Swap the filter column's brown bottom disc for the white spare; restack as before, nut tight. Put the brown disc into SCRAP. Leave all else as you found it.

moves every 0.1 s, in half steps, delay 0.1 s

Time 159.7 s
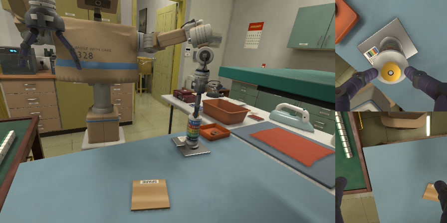C521 R412516380500600500594500533126t500426646i500574647e368444415 L536559417500600500481500402038t500528646i500473646e529475469

L496498502500392500500e493498491
L496496502500392500500
L498496504500392500500e497504494
L498496504500392500500
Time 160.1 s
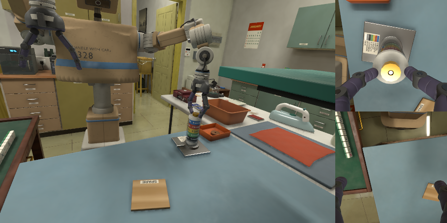C521 R412516380500600500594500533126t500426646i500574647e368444415 L536559417500600500562500422038t500528646i500473646e529474469

L496496502500392500500e493498491
L496498504500394500500
L498496502500392498500e493498491
L498498504500392500500
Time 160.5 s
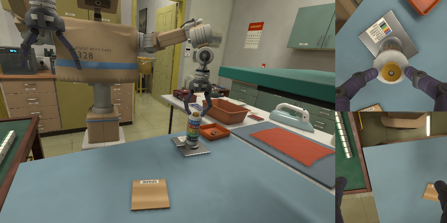C521 R412516380500600500594500534126t500426646i500574647e368444415 L536559417500600500599500487038t500528646i500473646e529474469

L496496502500394500500e495500493
L498498504500392500500
L496496502500394500500e493498491
L496498504500394500500
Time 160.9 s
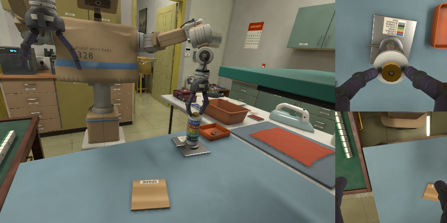C521 R412516380500600500594500533126t500426646i500574647e368444415 L536559417500600500580500561038t500528646i500473646e529475469

L496496502500392500500e495498493
L498496502500392500500
L498496502500396500500e495500493
L498498504500410500500
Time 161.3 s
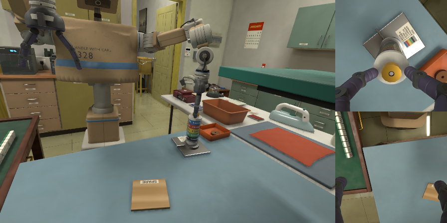C521 R412516380500600500594500533126t500426646i500574647e368444415 L536559417500600500524500597038t500528646i500473646e529474468

L496496502500430500500
L496496504500460500500e497502494
hold
hold
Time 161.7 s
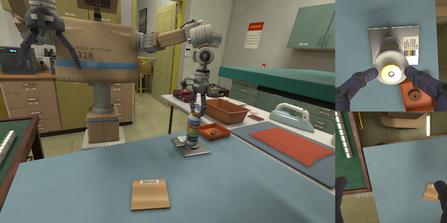C521 R413516380500600500594500533126t500426646i500574647e368444415 L536559417500600500464500593038t500528646i500473646e529475468

hold
Lt500496500i500504500
L498496502
Lt500496500
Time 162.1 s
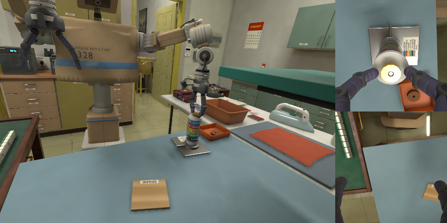C521 R412516380500600500594500533126t500426646i500574647e367444415 L536559417500600500464500593035t500526646i500475646e529474468

L498498502t500496500i500504500
Lt500496500i500504500
Lt500496500
Lt500499500i500500501
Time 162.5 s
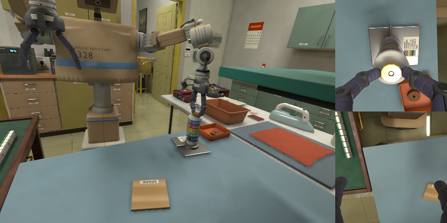C521 R412516380500600500594500533126t500426646i500574647e368444415 L536559417500600500464500593027t500522646i500479646e529475468

Lt500487495i500518493
Lt500475489i500535482
Lt500467481i500546470
L496496502500504500500t500468482i500544472
L496494502500522500500t500467482i500544472
L498494502498546500500
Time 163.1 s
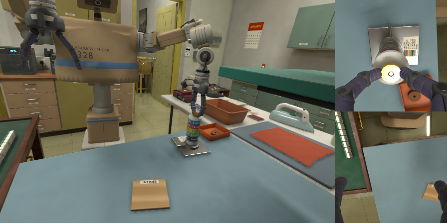C521 R413516380500600500594500533126t500426646i500574647e368444415 L536560417500600501466499594022t500519645i500481645e529475468

L498494502498576500500
L496494502500600500500
L496494502500612498500e485478491
L496494502500618500500e489486493
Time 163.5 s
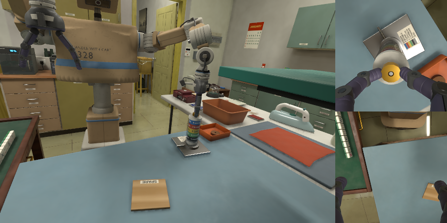C521 R413516380500600500594500533126t500426646i500574647e367444415 L536560417500600500524500597022t500519645i500481645e529473468

L496494502500614500500
L496496502500614500500e495500493
L496494502500614500500e497504494
L496494502500614500500
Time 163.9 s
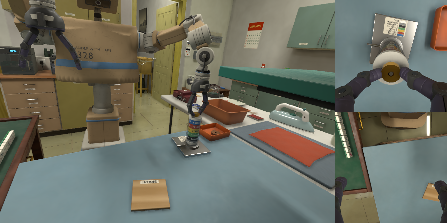C521 R413516380500600500594500533126t500426646i500574647e368444415 L536560417500600500588500548022t500519645i500481645e528470468

L496496502500616500500e497504494
L496494502500614500500e498508496
L496494502500614500500
L496494502500614500500e495502493
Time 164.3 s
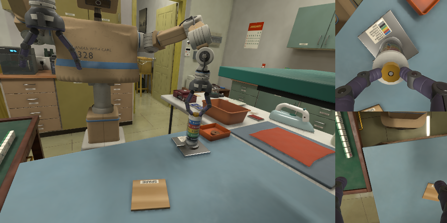C521 R413516380500600500594500534126t500426646i500574647e367444415 L536560417500600500594501467022t500519645i500481645e528471468

L496494502498614500500
L498496502498616500500e498504496
L498494502500618498500e497504494
L496494502500612498500
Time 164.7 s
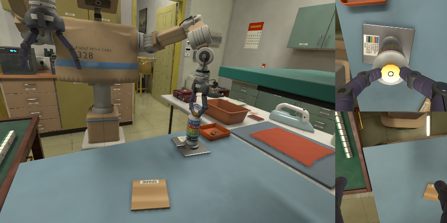C521 R412516380500600500594500533126t500426646i500574647e367444415 L536560417500600500540500408022t500519645i500481645e528471468

L496496502500596500500e496502496
L498494502500576500500
L498494504500544500500
hold
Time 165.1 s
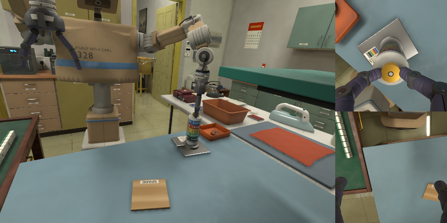C521 R413516380500600500594500534126t500426646i500574647e368444415 L536560417500600500478500403022t500519645i500481646e528471468

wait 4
L498492502
hold
Lt500468483i500545471
L498492504
hold
L498492504500504500500
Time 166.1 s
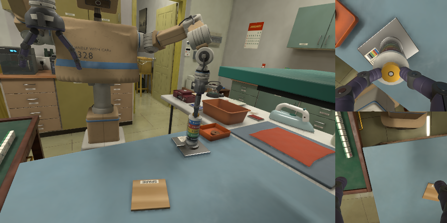C521 R412516380500600500594500533126t500426646i500574647e367444415 L536560417500600500475500403022t500519645i500481646e528470468

L498492504500518500500
L498492502500534500500
L498492502498536500500e499508494
L498492504498530500500e502512496
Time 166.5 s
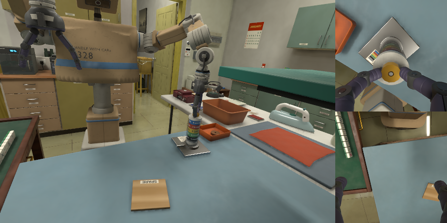C521 R412516380500600500594500533126t500426646i500574647e367444415 L536560417500600501461500408022t500519645i500481646e527470468

L498492504500518500500e499510494
hold
hold
hold
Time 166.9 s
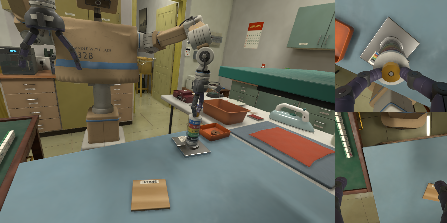C521 R412516380500600500594500533126t500426646i500574647e368444415 L536560417500600500451500413022t500519645i500481646e528471468

L498492502500518500500
L498492502500534500500
L498492502498538500500
L498492502498530498500
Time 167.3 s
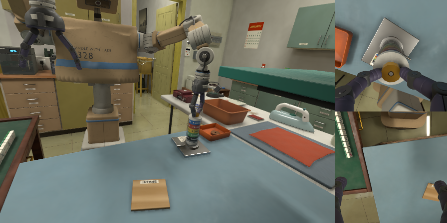C521 R412516380500600500594500534126t500426646i500574647e368444415 L536560417500600500439500421022t500519645i500481646e528471468

L498492502500518498500
hold
hold
L498492504498500500500t500475488i500536480
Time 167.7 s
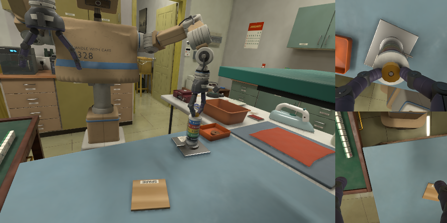C521 R412516380500600500594500533126t500426646i500574647e368444415 L536560417500600500431500427022t500519645i500481646e528470468

L498492504498498500500t500491497i500514495
L498492502500500500500t500501500i500499500
L498490502500504500500t500503500i500497500
L496482504t500504500i500495500
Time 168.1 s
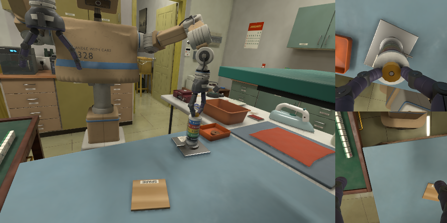C521 R413516380500600500594500533126t500426646i500574647e368444415 L536559417500600500432500427024t500521646i500480646e528470469

L493472507t500512500i500487500
L486464519
L477460534t500508500i500492500
L463464559i500497500
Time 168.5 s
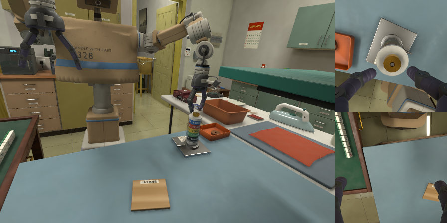C521 R412516380500600500594500533126t500426646i500574647e368444415 L536555418500600499431500428045t500531646i500470646e528467471

L451470578
L447476582
L451478574
L463484555
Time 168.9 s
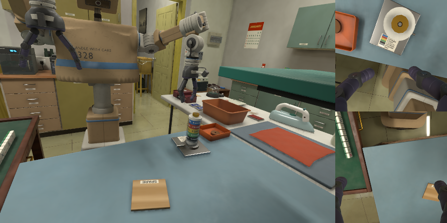C521 R412516380500600500594500533126t500426646i500574647e368444415 L526548434501600499431500428050t500534646i500467646e534464484

L475490536
L486494517
hold
hold
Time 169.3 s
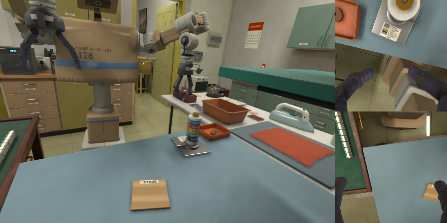C521 R412516380500600500594500533126t500426646i500574647e368445415 L522547440500600499431500428050t500534646i500467646e537463490

hold
hold
hold
L496498502
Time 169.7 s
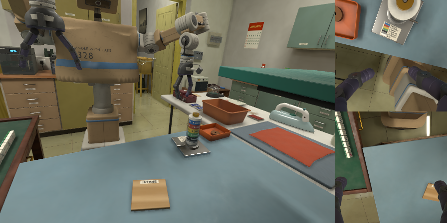C521 R412516380500600500594500533126t500426646i500574647e368445415 L522547440500600500431500428050t500534646i500467646e537463490

hold
L496498502
hold
hold
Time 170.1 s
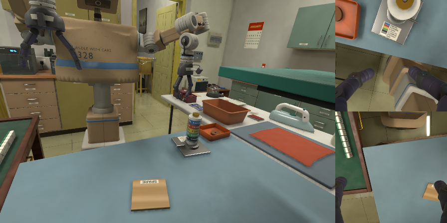C521 R412516380500600500594500533126t500426646i500574647e368445415 L522547440500600500431500428050t500534646i500467646e537464490

done
